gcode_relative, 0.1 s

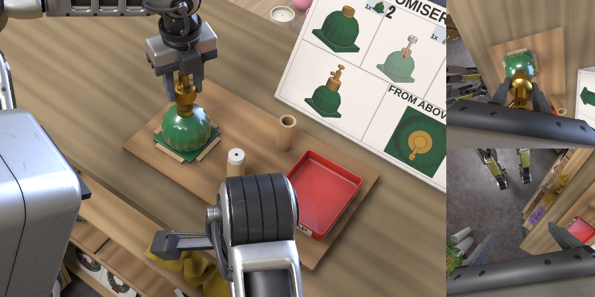R 341 19 261, 0 0 -100, 0 100 0, 110. L 317 474 155, 0 -1 -100, 96 28 0, 42. Camera 267 -225 883, 11 60 -79, 99 -16 1

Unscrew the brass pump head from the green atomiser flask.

T2 G91 G1 X9.6 Y-0.9 Z0.4 A0.0 B0.0 C0.0 S31.6
